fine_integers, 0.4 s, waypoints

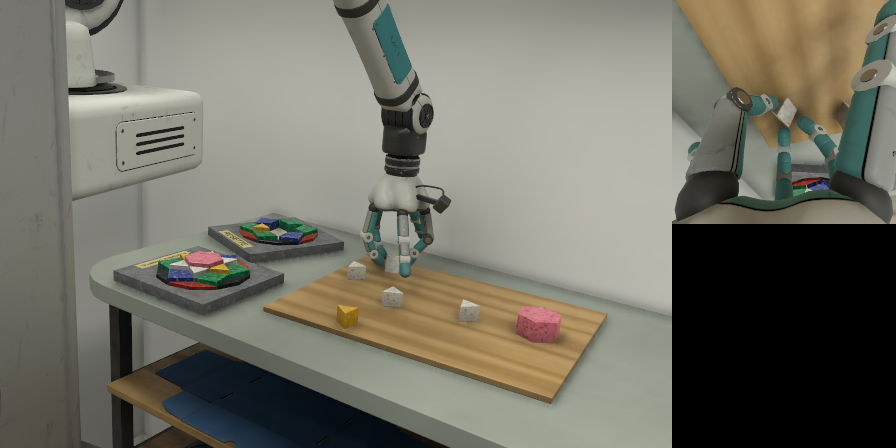R 673 -168 34, -1 0 -100, -16 99 0, 36, tips 0 -26 147, 112 -37 129, 15 21 147, -15 22 147, -113 -36 129. Base. Camera -445 -509 416, 89 36 -27, 39 -92 7
67313,-16842,3420,2442,-31255,-9,3616,0,-2574,14664,11249,-3674,12948,1540,2092,14675,-1538,2161,14666,-11271,-3636,12935,0,0,0

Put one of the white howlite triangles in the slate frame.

67313,-16842,3220,2273,-31320,12,2055,0,-1713,14667,11266,-3685,12937,1048,1431,14685,-1167,1554,14701,-11280,-3633,12926,47,38,7
